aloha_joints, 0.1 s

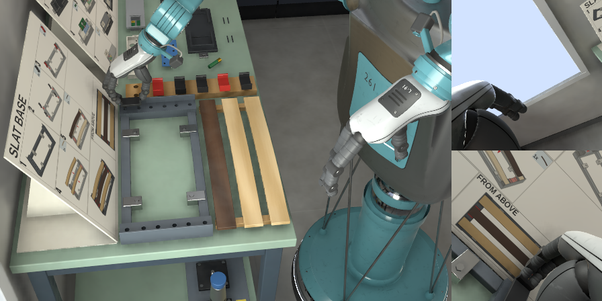R joints 79 62 -71 105 47 -74 64, 581 -350 60, 0 0 -100, 95 -32 0, 41, tips 14 20 124, 20 76 125, 4 76 125. L joints 118 53 -50 105 83 -115 46, 469 289 397, 0 0 -100, -100 0 0, 96, tips 15 12 123, 21 -106 124, 4 -106 125. Torso joints 230. Base. Camera 876 658 961, -33 -61 -72, -89 46 2
[2.056, 0.923, -0.878, 1.828, 1.453, -2.007, 0.805, 1.00, 0.015, 0.012, 0.123, 0.021, -0.106, 0.124, 0.004, -0.106, 0.125, 1.378, 1.074, -1.242, 1.826, 0.814, -1.291, 1.125, 0.43, 0.014, 0.020, 0.124, 0.020, 0.076, 0.125, 0.004, 0.076, 0.125, 0.230, 0.000, 0.000, 0.000]

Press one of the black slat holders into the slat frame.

[2.056, 0.922, -0.879, 1.828, 1.453, -2.007, 0.805, 1.00, 0.015, 0.012, 0.123, 0.021, -0.106, 0.124, 0.004, -0.106, 0.125, 1.361, 1.072, -1.247, 1.821, 0.799, -1.273, 1.133, 0.28, 0.017, 0.061, 0.108, 0.020, 0.047, 0.116, 0.005, 0.059, 0.120, 0.230, 0.000, 0.000, 0.000]
